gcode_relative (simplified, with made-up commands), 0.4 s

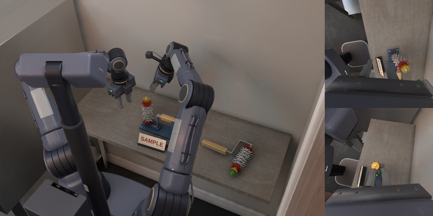R 532 111 230, -14 48 -87, 96 29 0, 14. L 421 185 210, 1 0 -100, 97 -24 1, 38. Base. Camera -430 -478 1192, 63 36 -69, 46 -89 -4

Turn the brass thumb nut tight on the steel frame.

T1 G91 G1 X-13.9 Y5.8 Z-10.2 A0.0 B0.0 C0.0 S0.0
T2 G91 G1 X-27.6 Y9.2 Z-1.6 A-0.2 B0.4 C37.6 S38.3
